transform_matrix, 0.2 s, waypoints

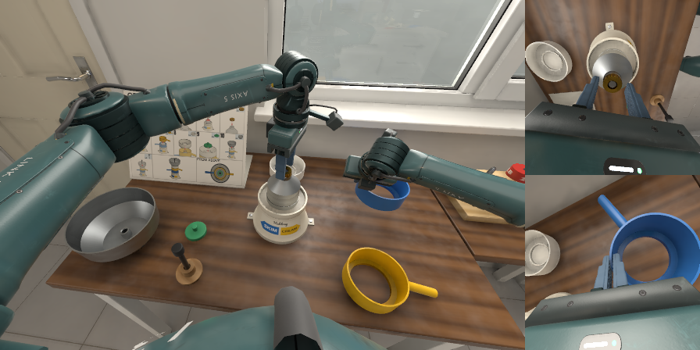R 582 -216 115, 57 -13 -81, -22 -98 0, 5. L 500 1 207, 1 1 -100, -94 33 0, 46. Base. Camera 112 10 531, 74 9 -67, 12 -99 0
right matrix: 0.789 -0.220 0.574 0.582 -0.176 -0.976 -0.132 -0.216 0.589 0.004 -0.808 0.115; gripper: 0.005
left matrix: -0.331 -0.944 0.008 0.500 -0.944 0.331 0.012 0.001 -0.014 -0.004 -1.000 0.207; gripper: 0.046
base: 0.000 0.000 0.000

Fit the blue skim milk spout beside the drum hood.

right matrix: 0.805 0.100 0.585 0.546 0.084 -0.995 0.054 -0.170 0.587 0.005 -0.809 0.165; gripper: 0.000
left matrix: 0.050 -0.999 0.008 0.500 -0.999 -0.050 0.011 0.001 -0.011 -0.008 -1.000 0.217
